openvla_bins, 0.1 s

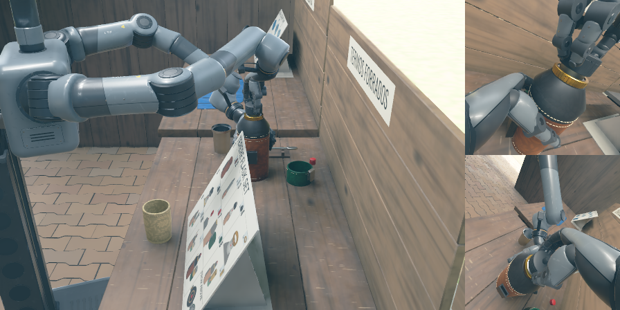R 63 -149 1407, -1 88 47, -27 -45 85, 43, tips 16 17 123, 26 76 124, 6 77 124, -13 40 61. L 69 -43 1472, 0 84 -54, -100 1 0, 96, tips 17 13 121, 29 -107 123, 6 -98 125, -17 -97 121. Base. Camera 750, -1 -89 -46

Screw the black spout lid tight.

129 128 129 128 134 131 76 128 128 128 128 128 128 128 128 128 128 128 128 128 128 128 128 128 128 223 128 128 128 128 128 128 128 128 128 128 128 128 128 128 128
